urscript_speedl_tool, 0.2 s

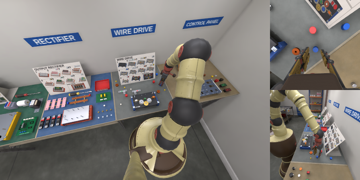R 296 820 580, -1 100 -1, 46 1 89, 45. Base. Camera 1730, 0 86 51, 100 0 0

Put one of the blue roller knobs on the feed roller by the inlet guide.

speedl(in_tool([-0.003, 0.007, 0.031, 0.00, 0.00, 0.00]), a=5)
rq_move(168)
set_base([0.000, 0.000, 0.00])
